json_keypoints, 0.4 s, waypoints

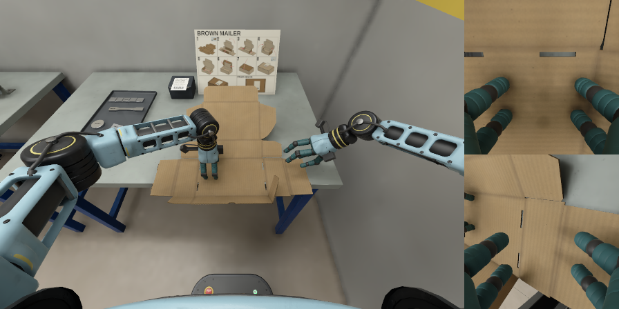R 504 -225 927, 12 60 -79, 13 -80 -58, 62, tips 19 -39 131, 19 39 131, -19 39 131, -19 -39 131. L 503 76 867, 0 0 -100, 100 0 0, 62, tips 19 39 131, 19 -39 131, -19 -39 131, -19 39 131. Base. Head 0 52. Camera 125 -2 1434, 62 0 -79, 0 -100 0
{"right": {"points": [489.6, -296.8, 1022.4, 498.6, -192.2, 951.4, 509.5, -257.7, 903.4], "thumb": [18.5, -38.9, 131.0], "index": [18.6, 39.2, 130.9], "middle": [-18.6, 39.0, 130.8], "ring": [-18.6, -39.2, 131.0]}, "left": {"points": [503.0, 76.2, 987.3, 544.2, 75.7, 867.4, 462.4, 75.9, 867.2], "thumb": [18.6, 39.3, 131.4], "index": [18.6, -38.8, 131.2], "middle": [-18.6, -38.9, 131.3], "ring": [-18.6, 38.8, 131.5]}, "base": [0.0, 0.0, 0.000], "head": [-0.001, 0.909]}

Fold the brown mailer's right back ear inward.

{"right": {"points": [566.7, -324.3, 965.5, 581.2, -199.3, 950.6, 608.1, -237.0, 883.5], "thumb": [18.6, -38.6, 131.0], "index": [18.6, 39.1, 130.9], "middle": [-18.6, 39.7, 131.1], "ring": [-18.6, -39.4, 131.1]}, "left": {"points": [502.8, 77.7, 975.5, 546.9, 77.3, 855.4, 458.4, 77.7, 855.5], "thumb": [18.1, 41.6, 131.6], "index": [18.6, -43.1, 131.8], "middle": [-18.6, -40.8, 132.0], "ring": [-18.6, 40.6, 131.8]}}
